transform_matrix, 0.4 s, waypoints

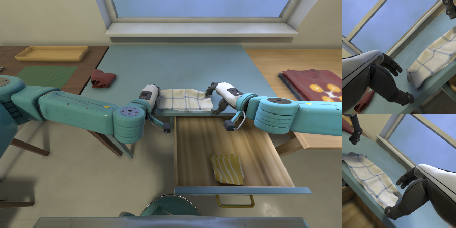R 523 -161 849, 36 19 -91, 89 23 40, 62, tips 15 6 124, 21 83 126, 4 83 125. L 528 63 844, 45 -4 -89, -89 9 -45, 60, tips 15 -3 124, 21 -78 125, 4 -77 125. Base. Head 0 54. Camera 205 0 1209, 58 0 -81, 0 -100 0
right matrix: -0.286 0.886 0.364 0.523 0.955 0.230 0.189 -0.161 0.084 0.401 -0.912 0.849; gripper: 0.062; thumb: 0.015 0.006 0.124; index: 0.021 0.083 0.126; middle: 0.004 0.083 0.125
left matrix: -0.101 -0.886 0.453 0.528 -0.995 0.094 -0.039 0.063 -0.008 -0.455 -0.891 0.844; gripper: 0.060; thumb: 0.015 -0.003 0.124; index: 0.021 -0.078 0.125; middle: 0.004 -0.077 0.125
base: 0.000 0.000 0.000
head: -0.001 0.949

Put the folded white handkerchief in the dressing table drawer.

right matrix: -0.661 0.740 0.129 0.516 0.750 0.646 0.142 -0.149 0.022 0.191 -0.981 0.872; gripper: 0.058; thumb: 0.015 0.010 0.124; middle: 0.003 0.083 0.126
left matrix: -0.378 -0.907 0.188 0.522 -0.926 0.374 -0.057 0.130 -0.018 -0.196 -0.980 0.880; gripper: 0.047; thumb: 0.015 -0.015 0.124; index: 0.021 -0.078 0.126; middle: 0.004 -0.078 0.125
head: 0.001 0.948
